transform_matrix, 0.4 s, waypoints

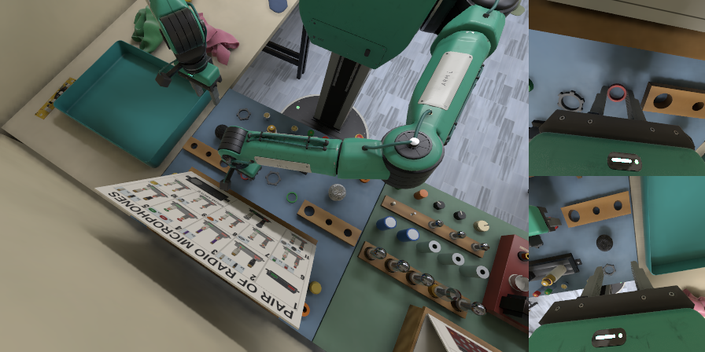R 484 -265 173, 1 0 -100, 0 -100 0, 52. L 590 -81 14, 0 1 -100, 0 -100 -1, 34. Base. Camera 766 138 745, -26 -21 -94, -53 84 -4
right matrix: 1.000 0.002 0.007 0.484 0.002 -1.000 -0.005 -0.265 0.007 0.005 -1.000 0.173; gripper: 0.052
left matrix: 1.000 0.003 0.003 0.590 0.003 -1.000 0.009 -0.081 0.003 -0.009 -1.000 0.014; gripper: 0.034
base: 0.000 0.000 0.000

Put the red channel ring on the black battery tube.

left matrix: 1.000 0.003 0.004 0.577 0.003 -1.000 0.008 -0.067 0.004 -0.008 -1.000 0.043; gripper: 0.000
